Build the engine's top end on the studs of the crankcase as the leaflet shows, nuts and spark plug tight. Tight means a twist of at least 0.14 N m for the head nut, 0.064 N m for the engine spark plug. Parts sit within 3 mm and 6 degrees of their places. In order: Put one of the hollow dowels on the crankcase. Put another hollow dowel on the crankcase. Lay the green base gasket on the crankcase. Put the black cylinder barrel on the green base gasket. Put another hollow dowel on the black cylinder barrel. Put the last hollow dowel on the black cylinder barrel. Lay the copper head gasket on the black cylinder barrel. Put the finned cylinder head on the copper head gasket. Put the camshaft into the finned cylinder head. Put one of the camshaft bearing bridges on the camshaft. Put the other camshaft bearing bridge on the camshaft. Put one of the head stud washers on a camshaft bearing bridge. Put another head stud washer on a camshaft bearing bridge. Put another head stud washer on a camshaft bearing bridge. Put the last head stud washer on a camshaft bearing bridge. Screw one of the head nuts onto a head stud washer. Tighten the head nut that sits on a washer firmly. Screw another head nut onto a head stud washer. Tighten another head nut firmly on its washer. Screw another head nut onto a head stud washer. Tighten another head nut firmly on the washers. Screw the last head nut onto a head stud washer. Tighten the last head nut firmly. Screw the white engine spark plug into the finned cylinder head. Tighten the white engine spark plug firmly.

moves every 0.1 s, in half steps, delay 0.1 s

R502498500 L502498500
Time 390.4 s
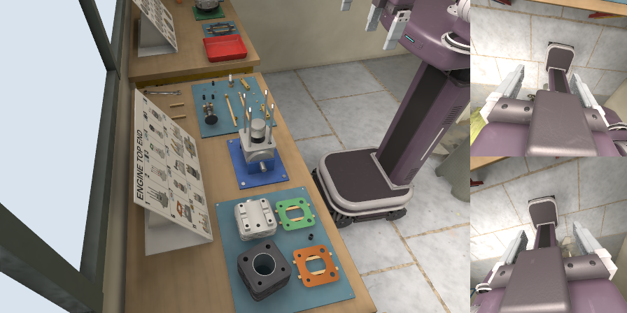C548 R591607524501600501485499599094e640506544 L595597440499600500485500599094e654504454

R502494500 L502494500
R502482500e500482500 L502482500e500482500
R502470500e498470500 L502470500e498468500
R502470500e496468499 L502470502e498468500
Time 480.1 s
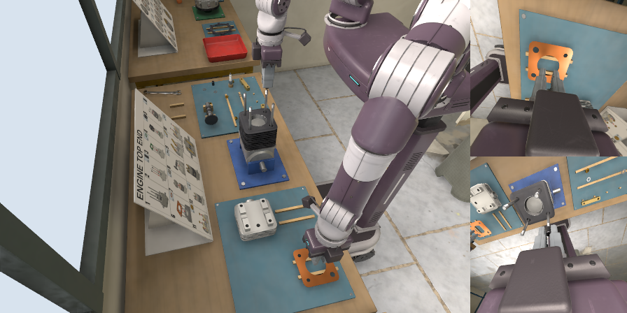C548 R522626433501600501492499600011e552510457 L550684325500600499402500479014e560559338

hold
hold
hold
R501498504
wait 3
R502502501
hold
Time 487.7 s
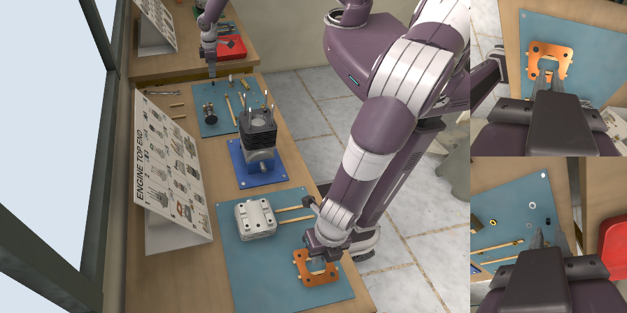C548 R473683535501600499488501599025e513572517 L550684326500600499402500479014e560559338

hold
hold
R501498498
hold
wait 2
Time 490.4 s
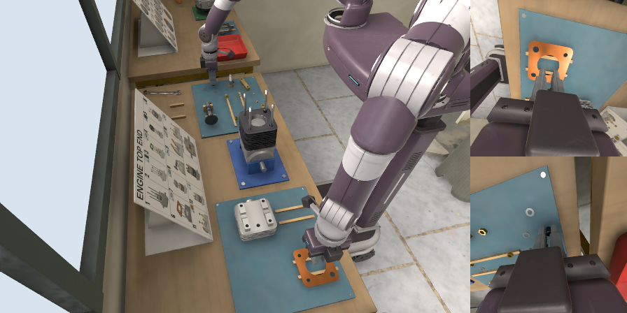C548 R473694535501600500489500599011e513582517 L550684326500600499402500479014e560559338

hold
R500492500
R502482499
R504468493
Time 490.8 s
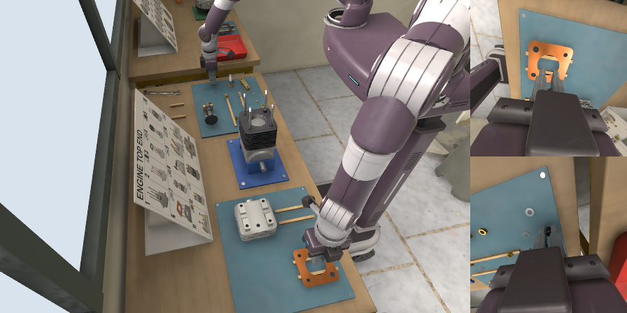C548 R473693535501600500489500599011e513582517 L550684326500600499402500479014e560559338

R508458488
R516448471
R523444452
R531444434
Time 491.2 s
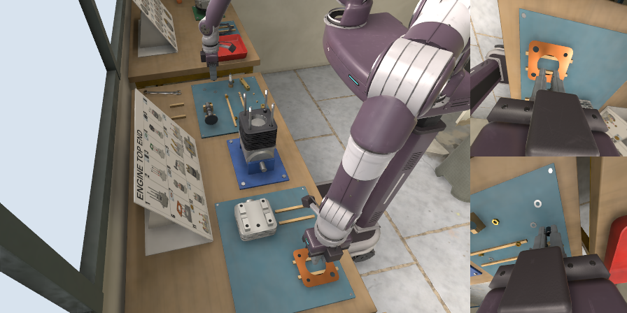C548 R475683530501600500489500599011e512571515 L550683326500600499402500479014e560559338

R536446421
R540448415
R540448414
R540448414
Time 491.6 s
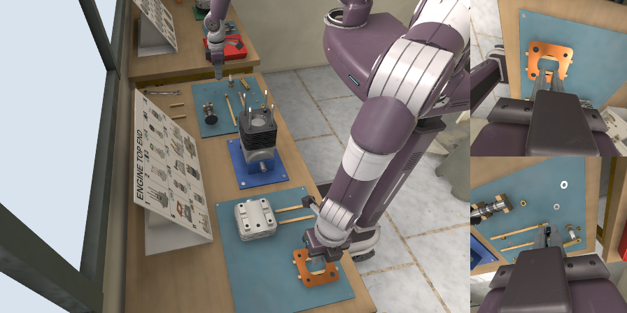C548 R483672513500600501489499599011e513554506 L550684326500600499402500479014e560559338

R542448414
R542448414
R540448414
R540450414
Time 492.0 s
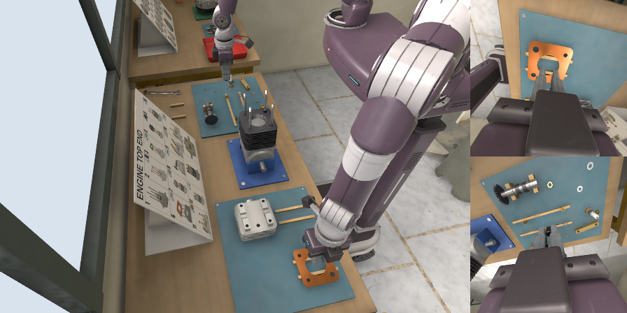C548 R491661495500600501489499599011e517540493 L550684326500600499402500479014e560559338

R540450414
R540448415
R540448415
R540448414
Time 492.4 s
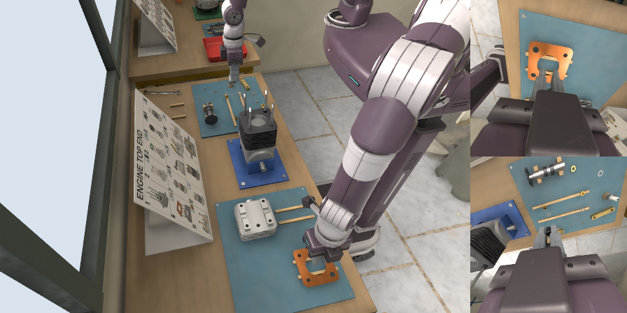C548 R499650476500600501489499599011e524529480 L550684325500600499402500479014e560559338

R540448414
R540448415
R540450415
R540450415
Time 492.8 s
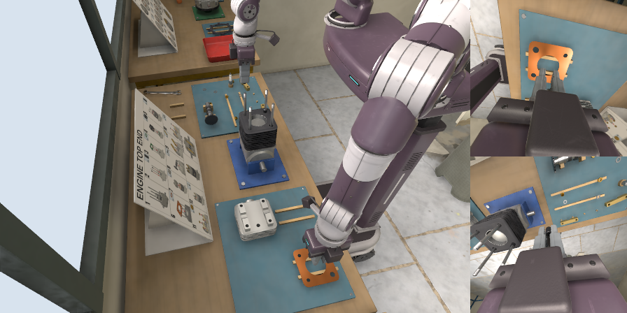C548 R508639458500600501489499599011e535520468 L550684325500600499402500479014e560559338

R538448413
R540448414
R540448415
R540448415
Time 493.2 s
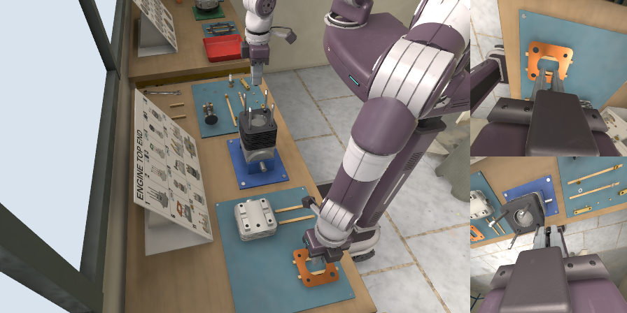C548 R516628440500600502489498599011e547513461 L550684325500600499402500479014e560559338

R538450415
R535466425
R530484436
R521508454
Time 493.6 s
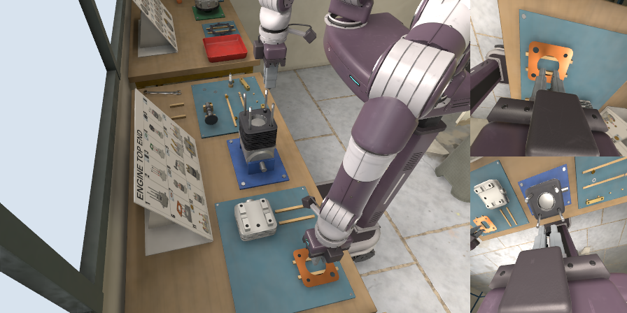C548 R523620423500600502489498599011e555510455 L550684325500600499402499479014e560559338

R514526473
R508530488
R503526497
R503514503
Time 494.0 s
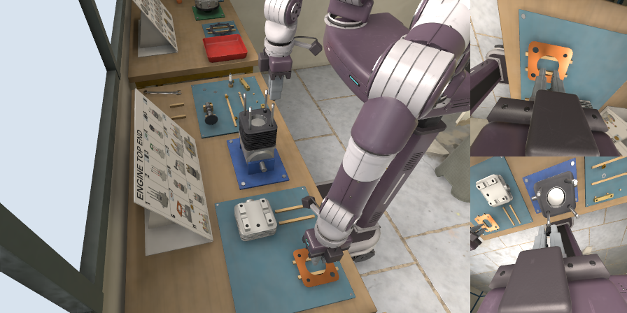C548 R525625417501600501489499599011e555513450 L550684325500600499402500479014e560559338

hold
R501498502
hold
hold
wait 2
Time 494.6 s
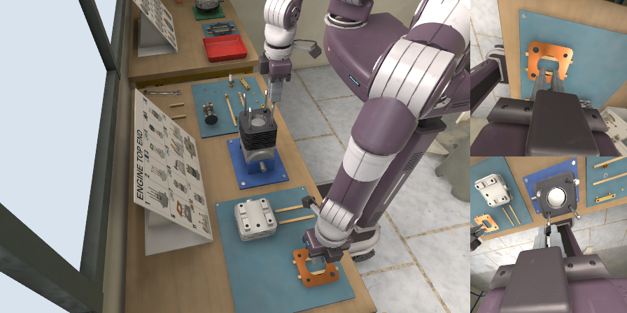C548 R525626417501600501489499599011e554514449 L550684325500600499402500479014e560559338

R503498505
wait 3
R501500502
R501502502
R501504502
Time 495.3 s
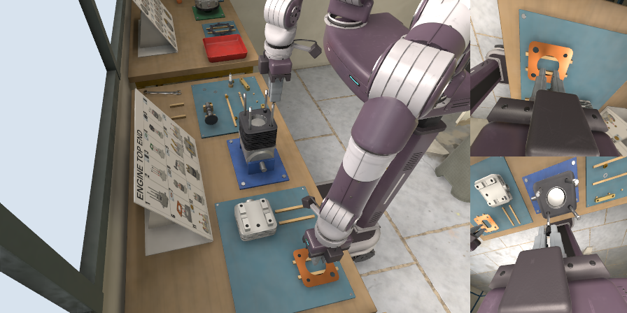C548 R526626417501600501489499599011e554514449 L550684325500600499402500479014e560559338

R501506502499500502500
R501508502
R501506502
R501504502
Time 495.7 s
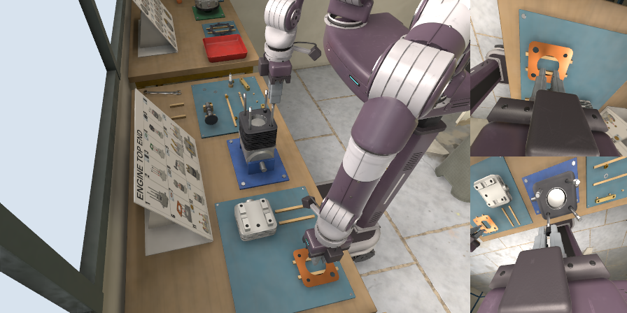C548 R525628417500600501489499599011e554515448 L550684325500600499402500479014e560559338

hold
hold
hold
R501506502
R501514502
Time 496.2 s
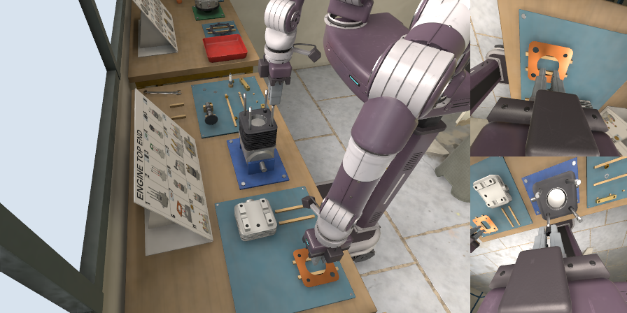C548 R525628417500600501489499599011e553515448 L550684325500600499402500479014e560559338

R501528502
R501542502
R501554502
R501558502
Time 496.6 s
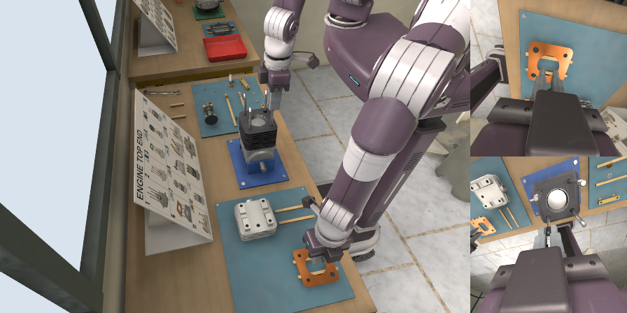C548 R525635417500600501489499599011e551519445 L550684325500600499402499479014e560559338

R503554505
R503546503
R501534502
R501522502
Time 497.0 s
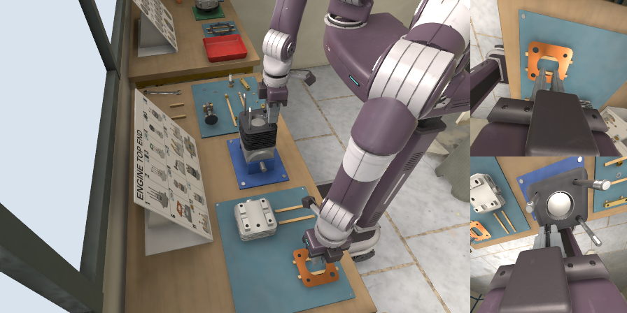C548 R526647417500600501489499599011e546527440 L550684325500600499402499479014e560559338

R501512502
R501508502
hold
hold
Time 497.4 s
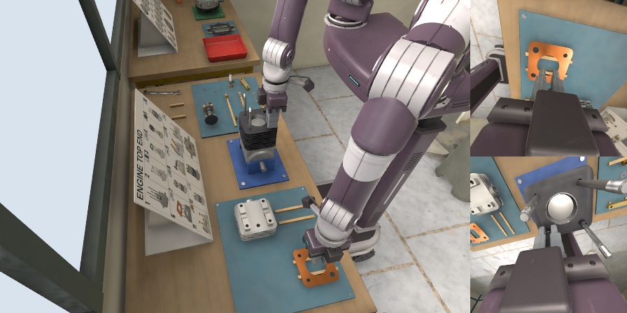C548 R525651417500600501489499599011e545530438 L550684325500600499402499479014e560559338

R501498502500500500511 L501504502
R501496502 L501514502
R501486502 L501526502
R501472502 L501534502
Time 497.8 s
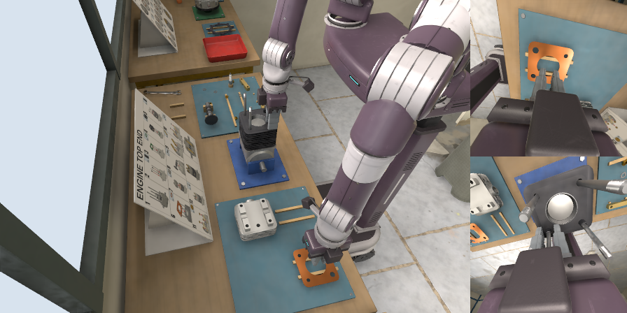C548 R525650417500600501489499599022e545530438 L550685325500600499402500479014e560560338

R501446502 L501536502
R501424502 L501532502
R503404503 L501520502
R503394505 L501508502
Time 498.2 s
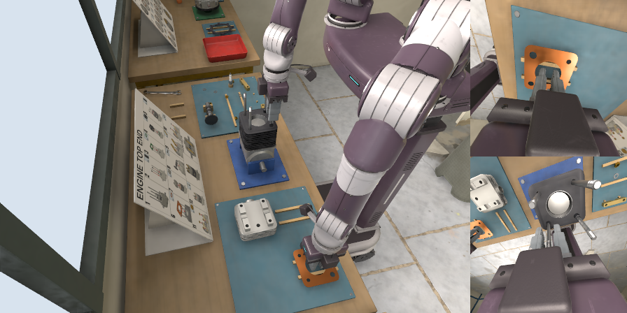C548 R525640417500600501489499599022e549522443 L550693325500600499402500479014e559568337

R498394508501498498500
R490402514 L501498502500498500518
R476424529501498498500
R459448543
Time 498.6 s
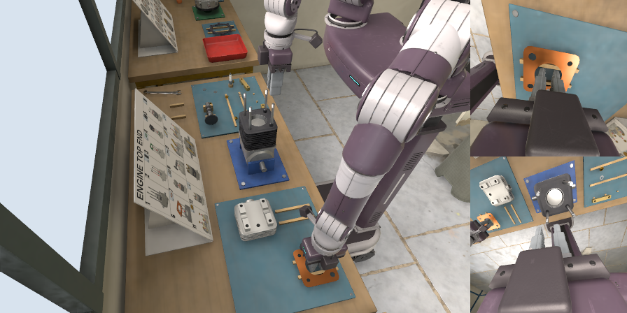C548 R524618419500600500488500599022e557510454 L550695326500600499402500478028e559569337

R440472560502498499500
R430492574502496501493
R430512574
R434528569502498501500
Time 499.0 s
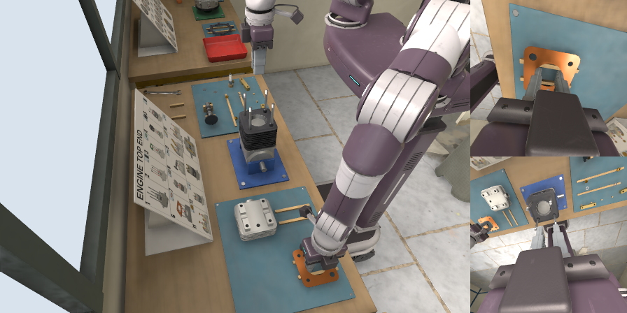C548 R513611430501600500486500599015e554508461 L550695326500600499402500478029e559569337

R441552563502498501500
R449572557
R455584552501496502500
R456590548
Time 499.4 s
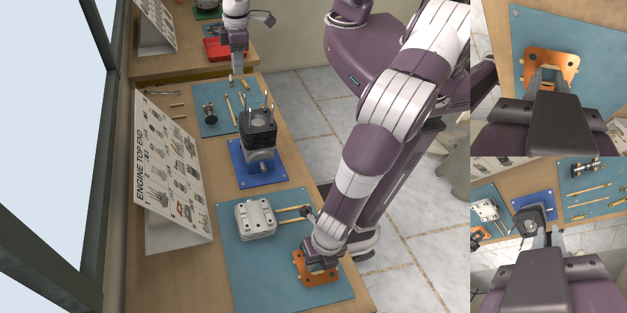C548 R500621443502600500485500599015e543514464 L550695326500600499402500478029e559569337

R456592546499498502500
R458594547499498502500
R458594547
R458594547499496502500
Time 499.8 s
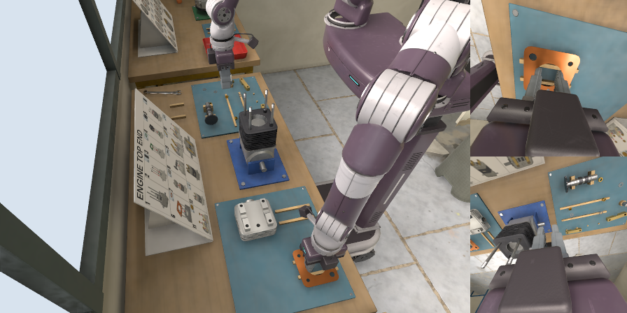C548 R490641452502600500482500598015e528528465 L550695326500600499402500478029e559569337

R458594547
R458592547501498502500
R462584541501498502500
R469572537
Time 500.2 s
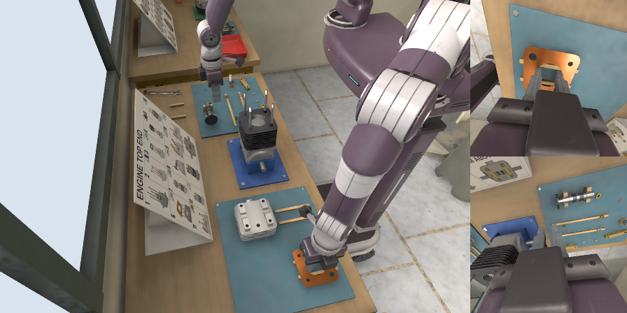C548 R481661462502600500480500598015e516545469 L550695326500600499402500478029e559569337

R478550527499498504500
R487530517
R495514509501498502500
R499504504
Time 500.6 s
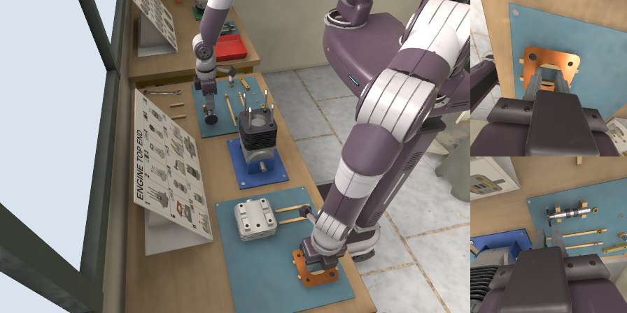C548 R475673467502600500479500598015e511557473 L550695326500600499402500478029e559569337

hold
hold
L502498501500500500506
L502494501
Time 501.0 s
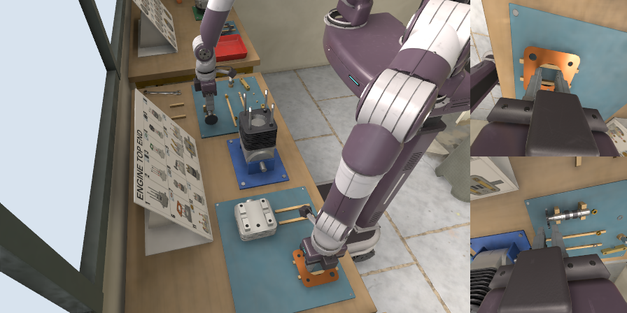C548 R475674467501600501478499598015e511557473 L550695326500600499402500478029e559569337

L502488501
L501482502
L498468508500502500500
L496452515500506500500
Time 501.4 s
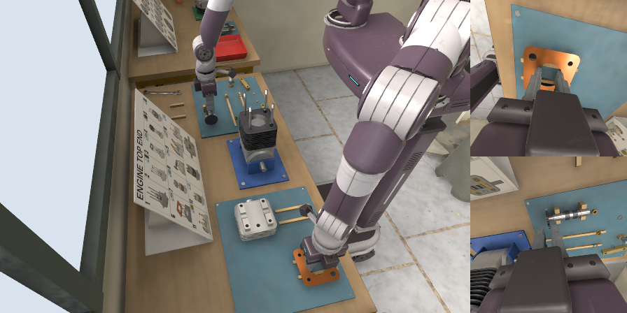C548 R475674467501600501478499598015e511557473 L550693326500600499402500478030e559567337

L492440529500510500500
L485434546500514500500
L478432565500520500500
L477432577500526500500
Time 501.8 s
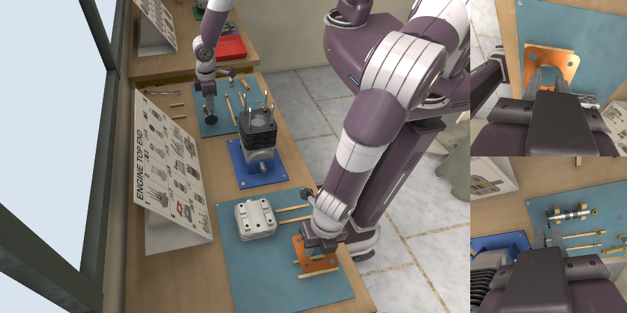C548 R475674467501600501478499598015e511557473 L547681332500600499401499485030e558555343

L476432581500528500500
L474432580500530500500
L474432582502530499500
L475432584502528499500
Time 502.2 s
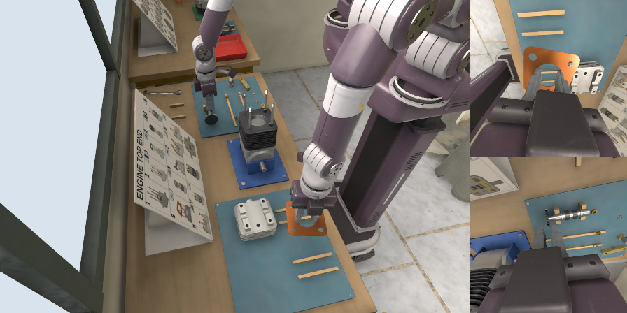C548 R475674468501600501478499598015e511557473 L541666348499600498400499505030e554541357

L474432582
L474432582502498501500
L474430582502488501500
L474430582502486499500
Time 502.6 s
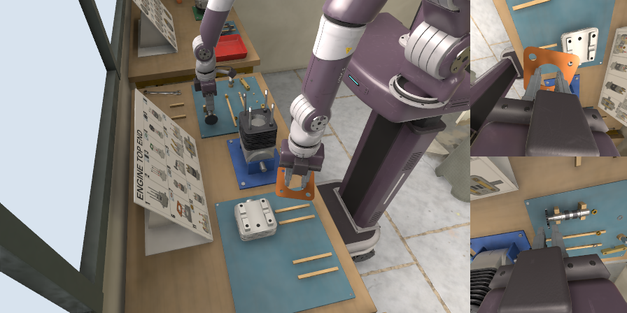C548 R475674468501600501478499598015e511557473 L535652366499600499401499516030e555528374

L474432580502486499500
L474432582502486501500
L474432582502486501500
L471436583502484501500
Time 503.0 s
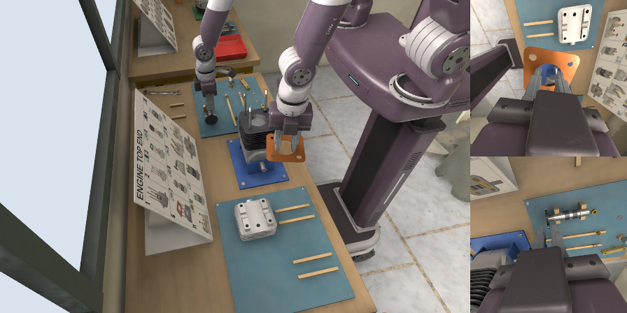C548 R475674468501600501478499598015e511557473 L529637383499600499400499505030e561517388

L470448587502484499500
L469462591502486499500
L466478594502486501500
L466492594502486501500
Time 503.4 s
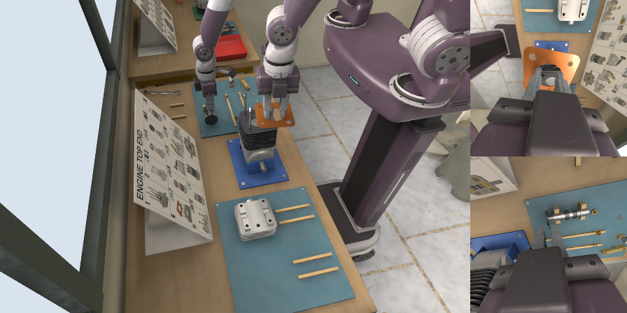C548 R475674468501600501478499598015e511557473 L523626402500600499400500494030e565513398

L472502586502486501500
L477508568502484501500
L486512544502486501500
L494510523504490501500
